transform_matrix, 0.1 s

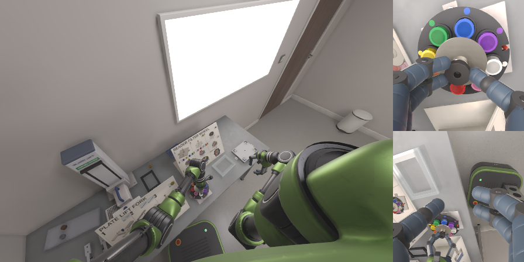R 317 -466 1072, 7 14 -99, -98 -18 -9, 32, tips 0 -25 146, 12 24 146, -12 24 146. L 374 -139 891, 12 -1 -99, -99 5 -12, 21, tips 0 20 145, 12 -17 146, -12 -19 146. Base. Camera 105 -27 1823, 61 -21 -77, -32 -95 0
right matrix: 0.190 -0.979 0.068 0.317 -0.974 -0.179 0.140 -0.466 -0.125 -0.093 -0.988 1.072; gripper: 0.032; thumb: 0.000 -0.025 0.146; index: 0.012 0.024 0.146; middle: -0.012 0.024 0.146
left matrix: -0.047 -0.992 0.117 0.374 -0.999 0.046 -0.014 -0.139 0.009 -0.117 -0.993 0.891; gripper: 0.021; thumb: 0.000 0.020 0.145; index: 0.012 -0.017 0.146; middle: -0.012 -0.019 0.146
base: 0.000 0.000 0.000

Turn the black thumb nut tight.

right thumb: 0.000 -0.026 0.145; middle: -0.012 0.025 0.146
left matrix: -0.659 -0.748 0.080 0.374 -0.752 0.655 -0.071 -0.138 0.001 -0.107 -0.994 0.891; gripper: 0.006; thumb: 0.000 0.011 0.142; index: 0.012 -0.013 0.144; middle: -0.012 -0.013 0.144
